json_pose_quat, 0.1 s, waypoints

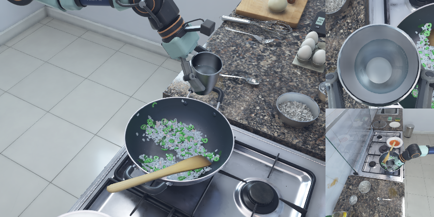R 349 76 1097, 61 10 -79, 0 -99 -13, 68. Camera 575 -523 1623, -35 61 -71, 87 50 0
{"arm": {"position": [0.349, 0.076, 1.097], "rotation": [0.060, -0.945, 0.020, -0.321], "gripper": 0.068}}

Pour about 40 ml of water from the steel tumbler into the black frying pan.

{"arm": {"position": [0.339, 0.051, 1.092], "rotation": [0.079, -0.951, 0.033, -0.297], "gripper": 0.058}}
